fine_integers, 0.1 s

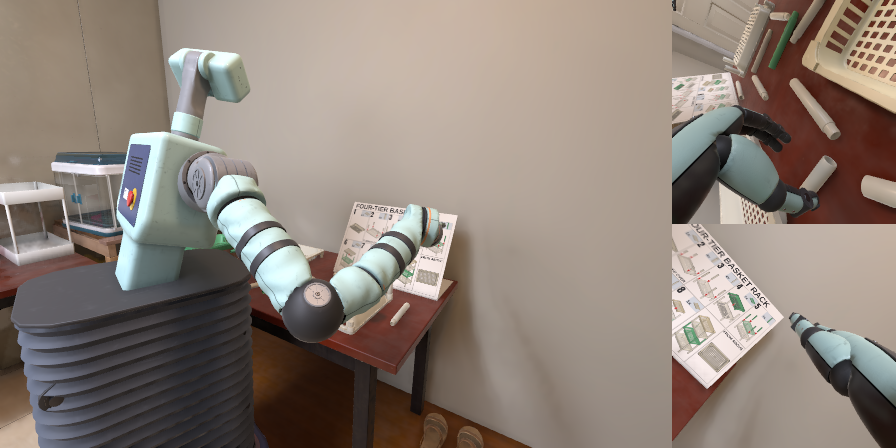R 548 -410 849, 46 16 -87, 83 28 49, 25, tips 47 87 62, 22 120 82, 4 129 86. L 421 391 666, 25 6 -97, -25 97 0, 55, tips 13 -6 105, 20 -73 105, 5 -73 105. Base. Camera -140 -850 1109, 63 74 -24, 77 -64 2
54829,-40993,84856,16183,22678,5899,2490,4663,8704,6245,2211,12019,8169,385,12887,8562,42134,39100,66631,-3614,28629,477,5488,1308,-568,10467,1991,-7309,10538,502,-7324,10544,0,0,0

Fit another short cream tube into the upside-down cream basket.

54833,-40990,84838,16193,22690,5882,2471,4671,8699,6247,2206,12018,8172,382,12823,8599,42126,39132,66284,-3622,28630,472,4838,1308,-968,10467,1991,-6909,10538,502,-6924,10544,11,4,0
